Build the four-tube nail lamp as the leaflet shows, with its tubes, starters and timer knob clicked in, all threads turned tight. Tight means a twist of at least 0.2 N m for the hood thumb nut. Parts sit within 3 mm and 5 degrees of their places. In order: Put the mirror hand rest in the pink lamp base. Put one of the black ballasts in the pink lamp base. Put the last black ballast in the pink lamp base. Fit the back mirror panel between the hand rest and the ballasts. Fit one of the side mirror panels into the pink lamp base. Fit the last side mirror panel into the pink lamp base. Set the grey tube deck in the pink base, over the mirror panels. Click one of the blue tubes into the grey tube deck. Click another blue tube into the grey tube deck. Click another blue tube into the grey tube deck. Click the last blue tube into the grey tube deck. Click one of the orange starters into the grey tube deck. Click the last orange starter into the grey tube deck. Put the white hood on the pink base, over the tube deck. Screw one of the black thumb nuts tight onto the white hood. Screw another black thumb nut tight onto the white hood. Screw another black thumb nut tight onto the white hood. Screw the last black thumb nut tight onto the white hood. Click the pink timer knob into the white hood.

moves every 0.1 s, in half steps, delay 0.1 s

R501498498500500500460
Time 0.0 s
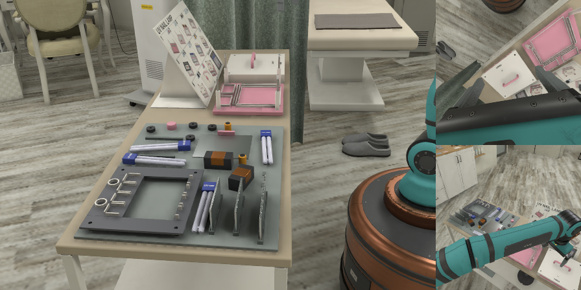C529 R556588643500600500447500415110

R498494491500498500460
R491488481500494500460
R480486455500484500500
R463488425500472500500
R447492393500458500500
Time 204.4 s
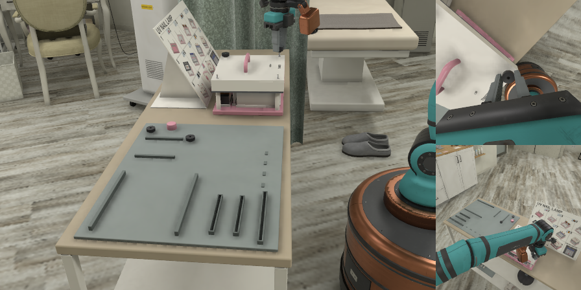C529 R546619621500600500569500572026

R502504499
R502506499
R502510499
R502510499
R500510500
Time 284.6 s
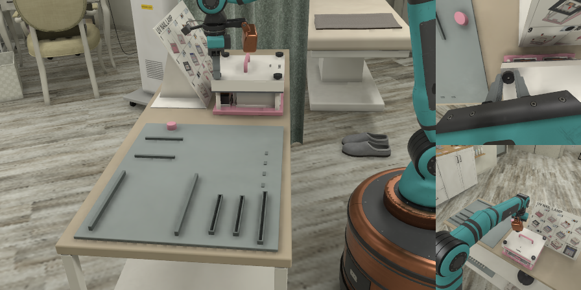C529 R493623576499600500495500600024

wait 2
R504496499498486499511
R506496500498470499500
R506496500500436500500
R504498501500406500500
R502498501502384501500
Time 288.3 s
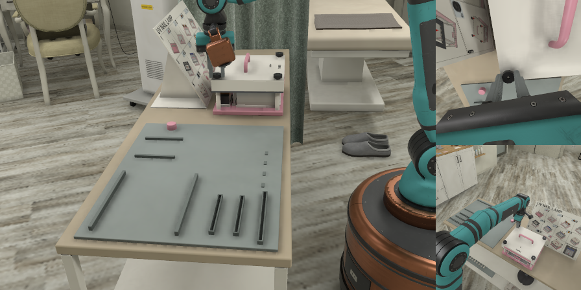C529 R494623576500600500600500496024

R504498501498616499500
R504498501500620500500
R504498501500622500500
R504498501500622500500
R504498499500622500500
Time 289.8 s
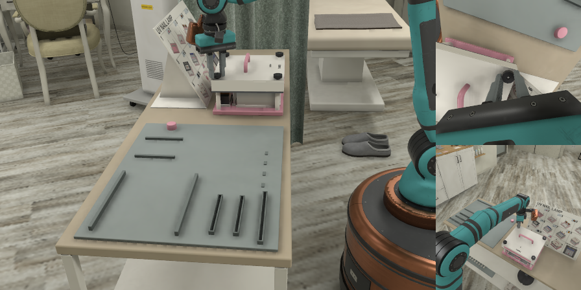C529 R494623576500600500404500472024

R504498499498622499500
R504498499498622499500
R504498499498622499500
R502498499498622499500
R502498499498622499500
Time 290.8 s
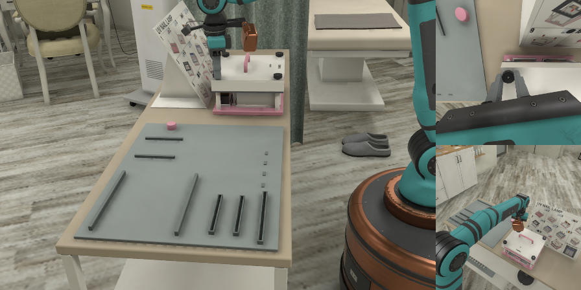C529 R494623576500600501493499600024

hold
hold
R502498499498488499511
R502498499498472499500
R502498501498436499500
R504496501500406500500
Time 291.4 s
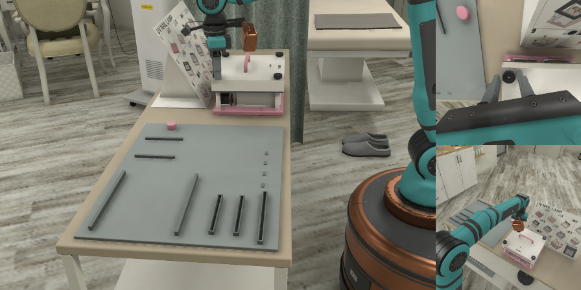C529 R494623576500600500484500599035

R504496501499384502500
R504496501499378502500
R502498501499378502500
R502498501502378501500
R502498501502378501500
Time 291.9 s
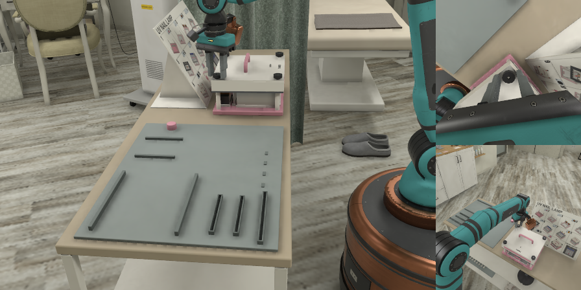C529 R494623576500600499413500549035

R502496501502378501500
R502496501499380502500
R502496501499380502500
R504498501499378502500
R504498501500378500500
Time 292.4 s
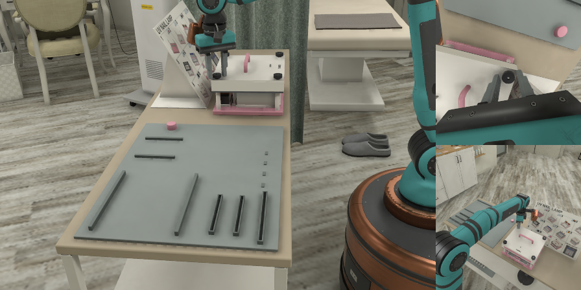C529 R494623576500600500410500457035

R504498501500378500500
R502496501500378500500
R502496501499378502500
R502496501499378502500
R502498501499380502500
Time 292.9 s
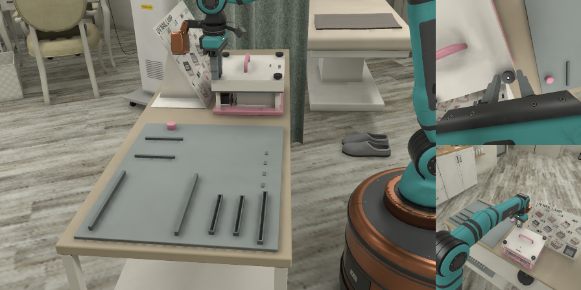C529 R494623576500600500484500401035

R502498501500378500500
R502498501500378500500
R504498501500378500500
R504496501500380500500
R504496501500380500500
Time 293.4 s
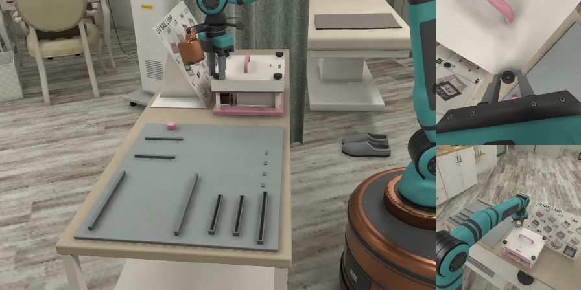C529 R494623576500600500572500430035

R502496501500378500500
R502498501500384500500
R502498501500420500500
hold
hold
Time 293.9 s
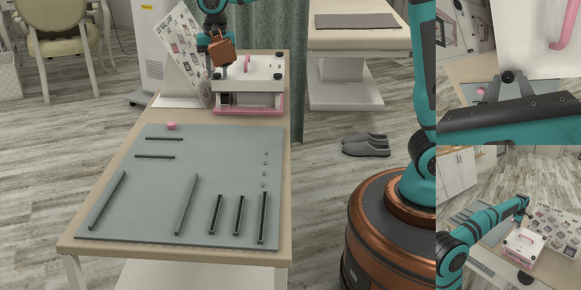C529 R494623576500600500600500505035

hold
hold
R502496501500512500465
R502496501500528500500
R502498501500560500500
R504498501498590499500
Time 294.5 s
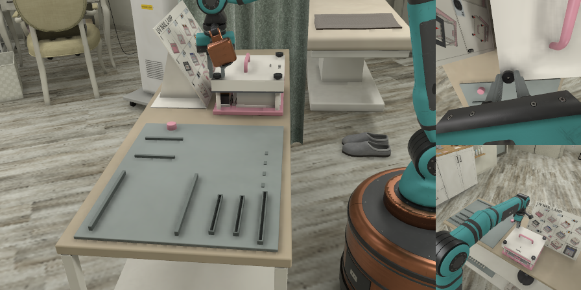C529 R494623576500600500600500499025

R504498501498612499500
R504498501500618500500
R504498501500618500500
R504498499500618500500
R504498499500618500500
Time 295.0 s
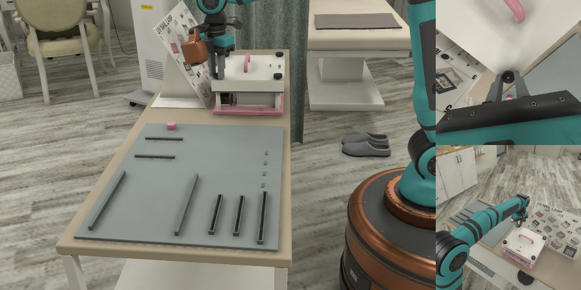C529 R494623576500600500569500427024

R504498499500618500500
R504498501500618500500
R504498501500618500500
R504498501500618500500
R504498501500618500500
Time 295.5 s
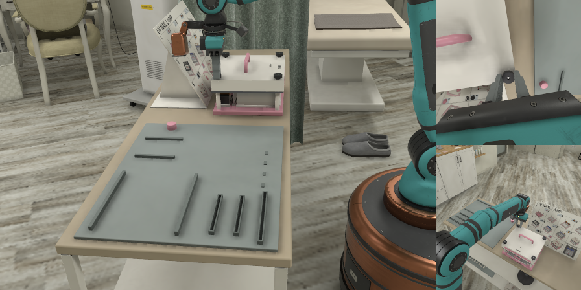C529 R494623576500600500483500402024

R504498499500618500500
R504498499498618499500
R504498499498618499500
R504498499498618499500
R504498499500618500500
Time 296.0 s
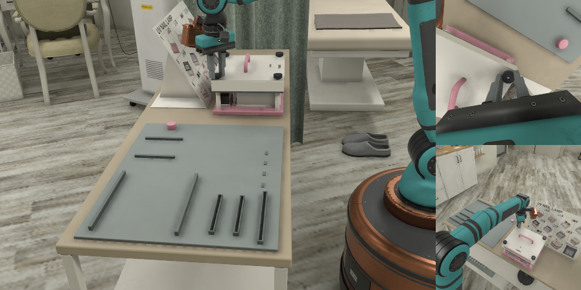C529 R494623576500600500411500455024

R504498499500614500500
R504498499500598500500
R504498501500578500500
R504498501498564499500
R504498501498556499500
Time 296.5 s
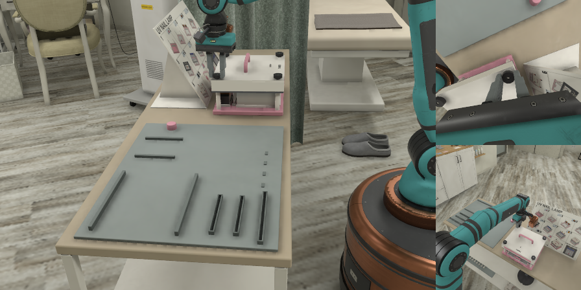C529 R494623576500600500406500534024

R504496499498538499500
hold
hold
hold
R502496501500500500500
hold
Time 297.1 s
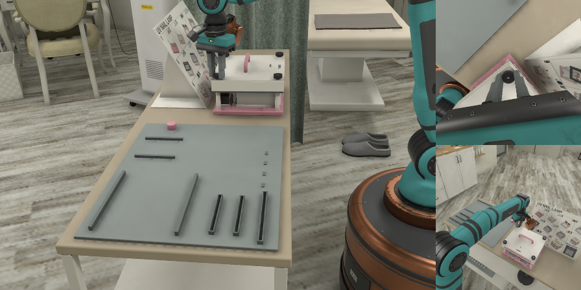C529 R494623576500600500418500557024

hold
hold
R502496501500500500522
hold
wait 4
R504484501500502500500
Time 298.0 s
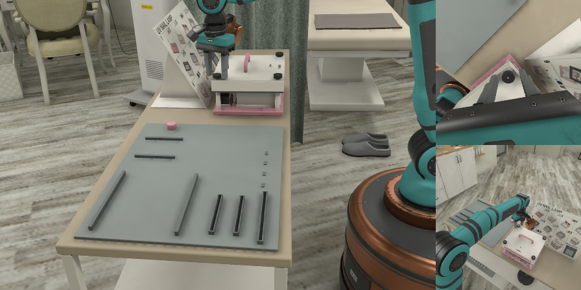C529 R494623576500600500418500557046

R499470496
R475464478500500500500
R442472454500496500500
R407492432500492500500
R387512415500490500500
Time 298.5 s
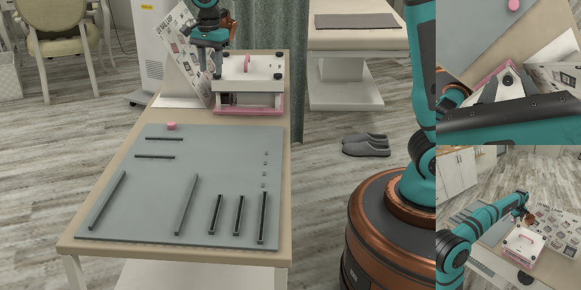C529 R487618571500600500417500556046

R384536410500490500500
R389556414498490499500
R412572431498492501500
R433580450498494501500
R461576470499496502500
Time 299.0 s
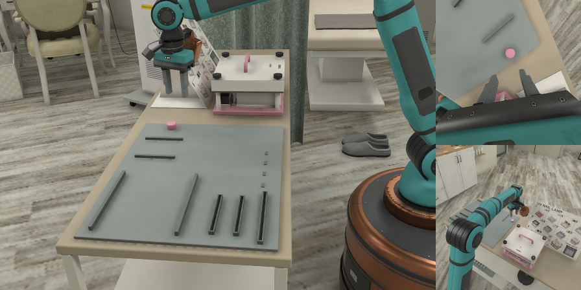C529 R463629553501600500414501550046

R480566484
R494548492
R499532498
R502514501
hold
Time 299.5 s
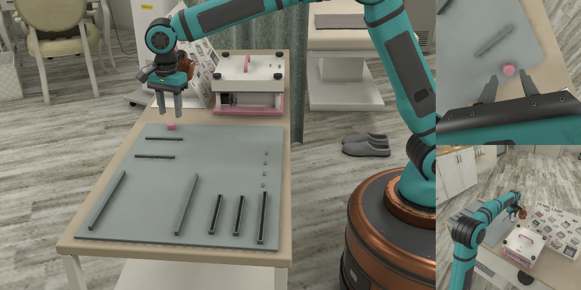C529 R459642550500600500413500549046

hold
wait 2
R502508501
R500520500
R500536500
R500542500
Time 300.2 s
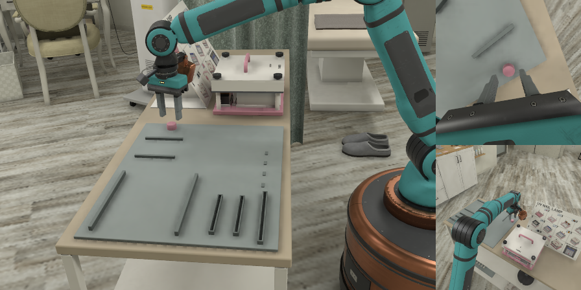C529 R459644550500600500413500549046

R502536501
R504524501
hold
hold
hold
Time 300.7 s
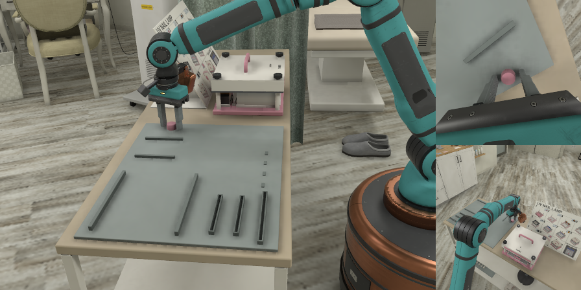C529 R459652550500600500413500549046

R502498501500500500460
R502498501500500500460
R502498501500500500460
R502496501499500502490
R502496499499500502490
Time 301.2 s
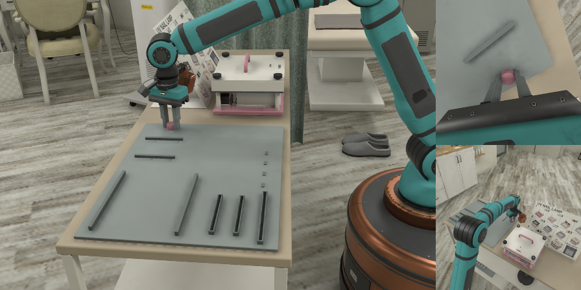C529 R459652550500600500413500549028

R502496499500500500490
hold
hold
hold
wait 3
R501482502
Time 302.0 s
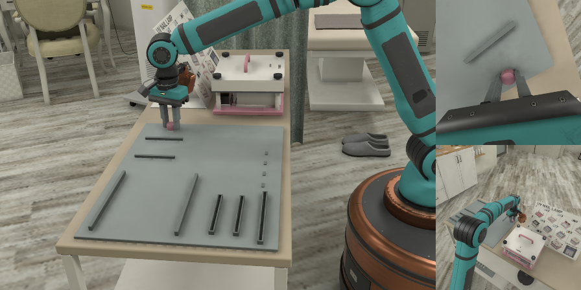C529 R459652549500600500413500549028

R503466503
R512432508
R523406513
R549384526
R571380541500498500500
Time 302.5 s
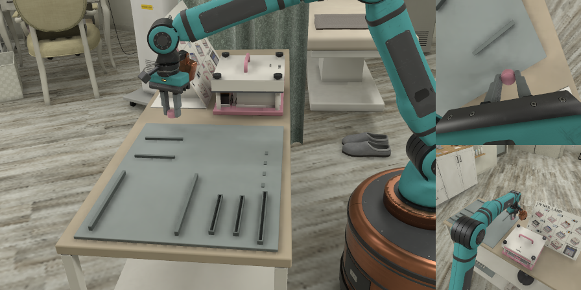C529 R461639551500600500413500549028

R594388556500494500500
R608400566500492500500
R619418570500492500500
R627432574500492500500
R634448578501490498500
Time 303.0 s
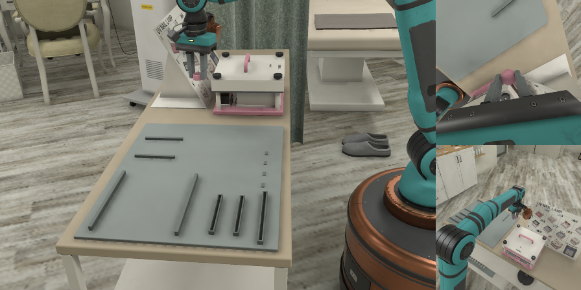C529 R483617564499600499411500545028

R635458580501490498500
R636470583502490499500
R639480582502492501500
R637490581502492499500
R630498577501492498500
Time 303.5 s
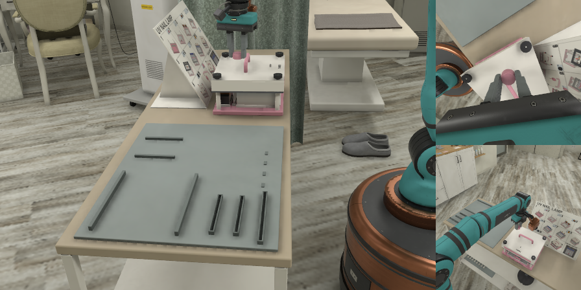C529 R513610582499600499408500539028

R614510568
R596524557501496498500
R569538541
R545546525502498501500
R521540512502498501500
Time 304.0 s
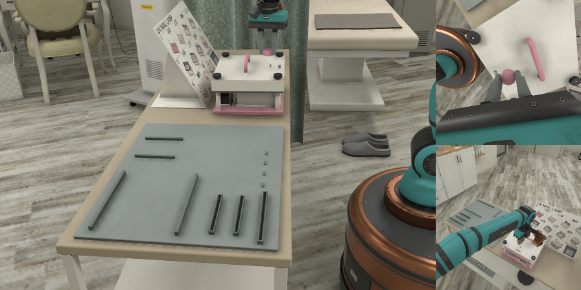C529 R535614595500600499406500535028

R509528505
R502514501
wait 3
R502498501
hold
R502500501
R502502501
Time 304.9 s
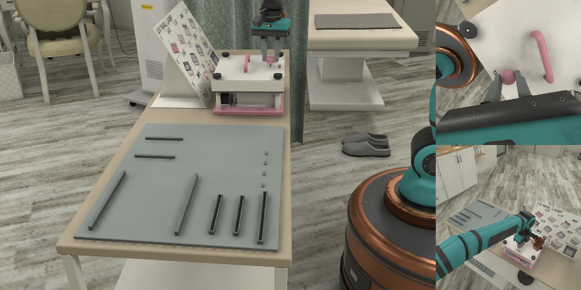C529 R537619597500600500406500534028

R502504501
R502508499
R502510499
R502510499
R502510501
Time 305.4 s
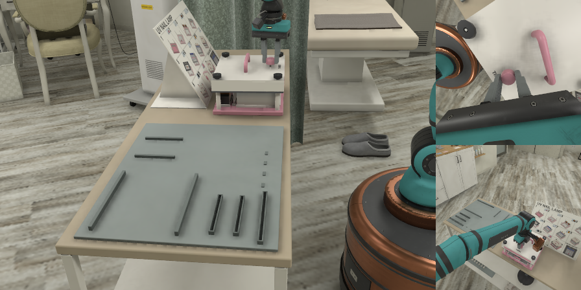C529 R537621596500600500406500534028

R502510501
hold
hold
R502498499
hold
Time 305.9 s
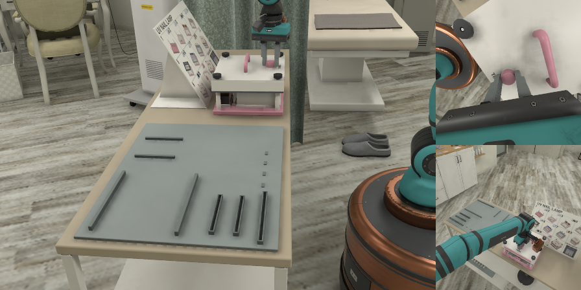C529 R537623596500600500406500534028

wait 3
R502498499
hold
hold
R502504499
R502508499
R502512499
R502514499
hold
hold
R502506499
R502500499
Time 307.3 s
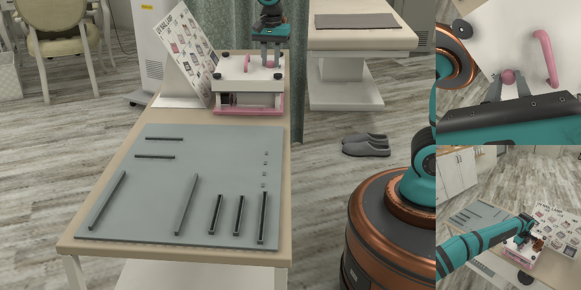C529 R536624596500600500406500535028

R502498499
hold
hold
R502498499500500500511
hold
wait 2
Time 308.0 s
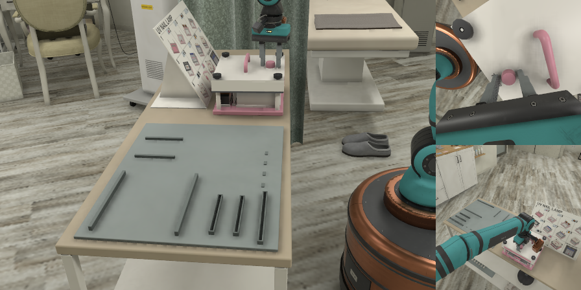C529 R537624596500600500406500535039

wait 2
R502482499
R502460499
R507422498
R514396496
R527382491
R544390484
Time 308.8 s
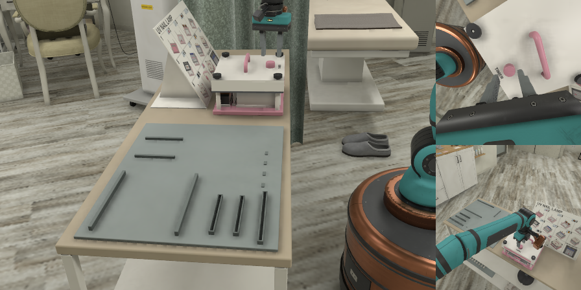C529 R537612596500600500406500535039

R558420479
R563452476
R551480481
R537492488
R519498493
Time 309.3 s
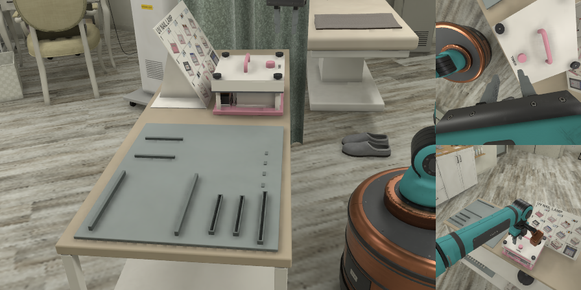C529 R549596592499600500406499535039

hold
hold
hold
hold
hold
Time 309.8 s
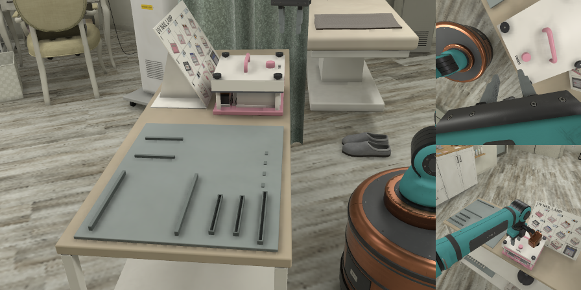C529 R551596591500600500406500535039

hold
hold
hold
hold
hold
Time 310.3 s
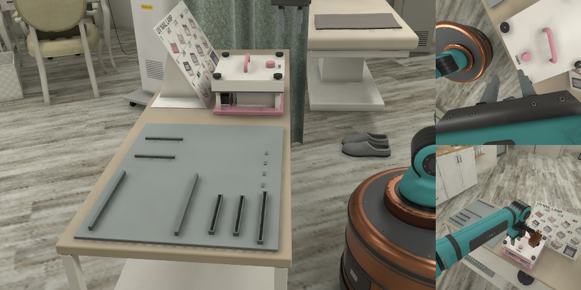C529 R551596591500600500406500535039

done
